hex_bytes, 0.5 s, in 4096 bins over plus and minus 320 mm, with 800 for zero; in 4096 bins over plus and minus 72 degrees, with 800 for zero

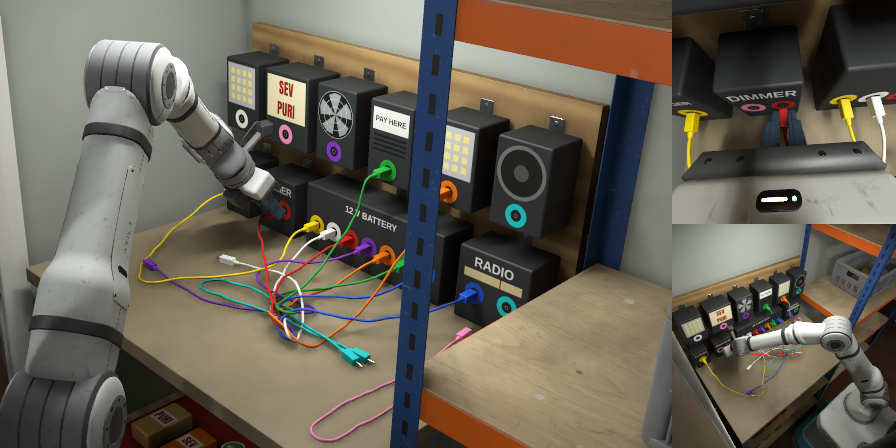R -90 608 1461, 47 75 47, 71 0 -71, 11. Camera 667, 2 40 92, 100 -4 0

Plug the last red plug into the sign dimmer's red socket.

82A80282B800800800FF2
